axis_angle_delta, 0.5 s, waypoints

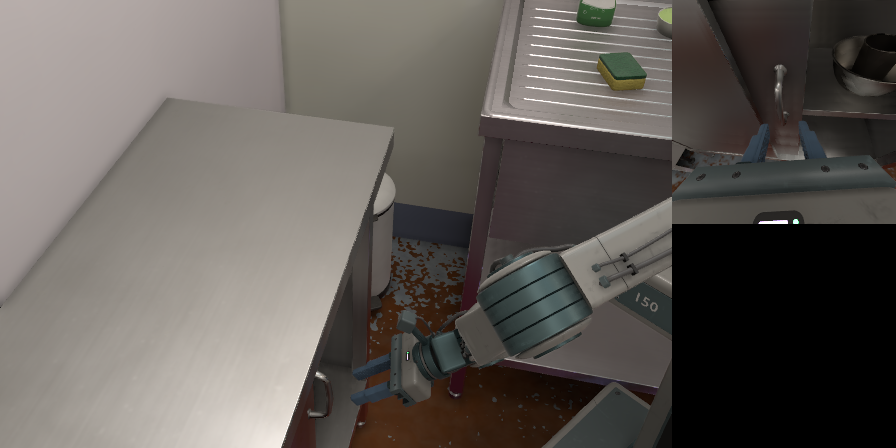R 418 -366 661, 57 -59 -58, -72 -69 -1, 40. Camera 950 191 1679, -50 -57 -66, -75 66 -1

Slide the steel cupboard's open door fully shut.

position: 3.3 -2.4 -2.8; rotation: -0.13 0.16 0.98 0.1; gripper: 3.6
